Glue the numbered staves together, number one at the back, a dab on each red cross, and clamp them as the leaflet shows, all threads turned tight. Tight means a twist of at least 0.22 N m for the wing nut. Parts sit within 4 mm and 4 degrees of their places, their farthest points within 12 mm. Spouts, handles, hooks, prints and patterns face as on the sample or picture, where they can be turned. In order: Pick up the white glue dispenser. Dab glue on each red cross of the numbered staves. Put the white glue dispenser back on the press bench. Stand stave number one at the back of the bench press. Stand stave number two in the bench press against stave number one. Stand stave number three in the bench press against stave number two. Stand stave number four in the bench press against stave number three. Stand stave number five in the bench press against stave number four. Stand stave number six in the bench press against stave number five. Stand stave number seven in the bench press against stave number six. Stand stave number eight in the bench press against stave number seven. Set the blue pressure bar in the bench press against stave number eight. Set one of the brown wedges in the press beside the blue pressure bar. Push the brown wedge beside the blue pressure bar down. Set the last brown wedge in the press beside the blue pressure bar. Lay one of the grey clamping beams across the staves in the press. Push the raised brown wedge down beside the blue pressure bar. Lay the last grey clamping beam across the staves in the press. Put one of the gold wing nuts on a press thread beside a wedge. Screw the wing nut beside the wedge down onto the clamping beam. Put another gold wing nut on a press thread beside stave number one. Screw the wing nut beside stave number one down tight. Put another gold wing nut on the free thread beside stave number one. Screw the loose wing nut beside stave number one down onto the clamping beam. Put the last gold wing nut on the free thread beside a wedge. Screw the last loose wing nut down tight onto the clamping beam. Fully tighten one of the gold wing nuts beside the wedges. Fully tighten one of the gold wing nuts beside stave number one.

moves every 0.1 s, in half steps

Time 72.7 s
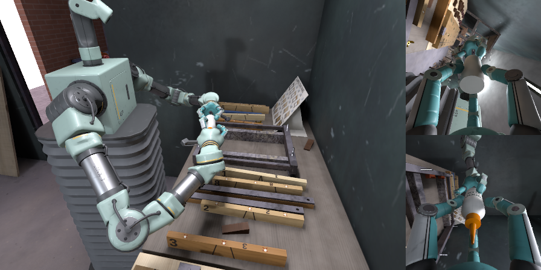C529 R505598447502501600550413500047t500468646i528516647m473516647e453614342 L505599461497499400587450498038t500525646i524486646m476486646e455607566

Rt500504500i496498500m504498500
Rt500504500i496498500m505498500
Rt500499500i498499500m505498500
Rt500502500i496498499m503498499
Rt500509497i488493495m511494495
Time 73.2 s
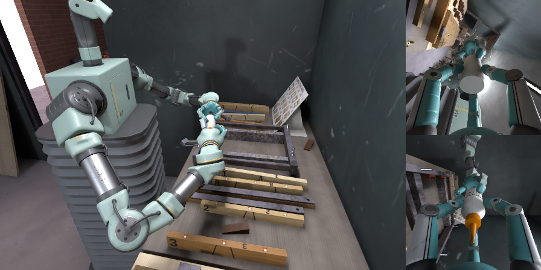C529 R505598447502501600550414500040t500471647i524514647m477513647e453614342 L505599461497499400587450498038t500525646i524486646m476486646e455607566

Rt500516494i481489491m517490491
hold
Rt500512495i485491493m514492493
Rt500513495i483490492m516490492
Rt500515494i481488491m518489491
Rt500516494i480488490m519489490
hold
Rm519489491
hold
R497496498
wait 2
Lt500492497i490506496m511507495
Lt500499500i499500500m501500500
Lt500501500i501499500m499499500
Lt500502500i502499500m498499500
Lt500504500i503499500m497499500
Lt500509500i506497500m494497500
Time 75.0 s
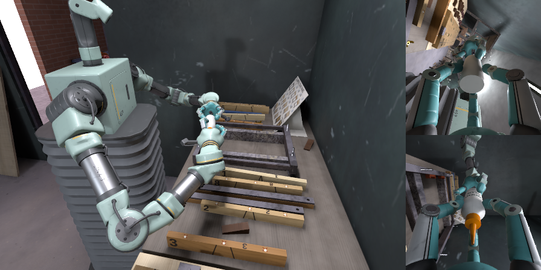C529 R505598446502501600550413500038t500472646i523514646m478513646e453613342 L505599461497499400587450498044t500528647i527484647m474485647e455607566

Ri481487491m518488491
Li503498500m497498500
hold
hold
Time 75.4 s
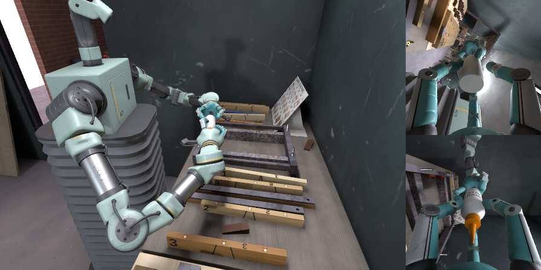C529 R505598446502501600550414500038t500472646i523513646m477512646e453613342 L505599461497499400587450498056t500536647i532482647m469482647e455607566

L496498512
L498498536
L500498562
L499498579
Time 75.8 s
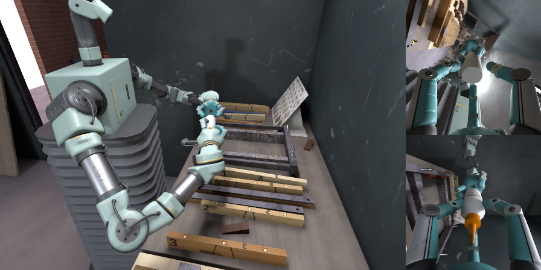C529 R505598446502501600550414500038t500472646i523513646m477512646e453613342 L506599469497499400587450498056t500536647i531482647m469482647e453606569

R512496477488500499500 L498496570
R540496438467500501500 L499496542
R566496400448500499500
R578498383440500501500
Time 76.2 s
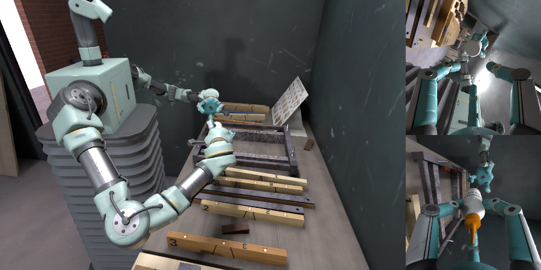C529 R513599434502524597550416520038t500472646i523513646m477512646e457602335 L506599476497499400587450498056t500536647i531482647m469482647e449604574

R577506381437500501500
R576512385436500500500
R573520390436500500500
R572528394436500500500
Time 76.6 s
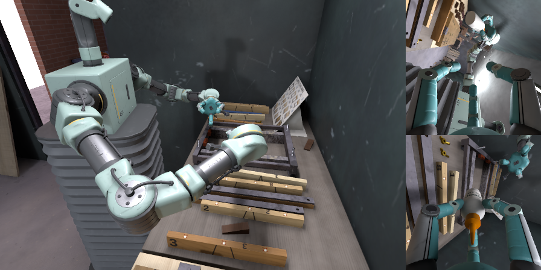C529 R529603412501561580550431552038t500472646i523513646m477512646e465581331 L506598476497499400587450498056t500536647i531482647m469482647e449604573

R571540396437500501500i482487490m519489491
R569552399437498501500
R565564404436498500500
R561576413436498500500
